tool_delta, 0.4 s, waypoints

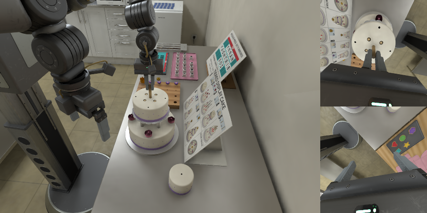R -183 365 341, 0 100 0, 82 0 -57, 110. L -43 476 665, 0 100 0, -100 0 5, 11. Base. Camera 1579, 0 66 75, 100 0 0

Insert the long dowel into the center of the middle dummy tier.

R500500500 L500500540500500500498 B500500500
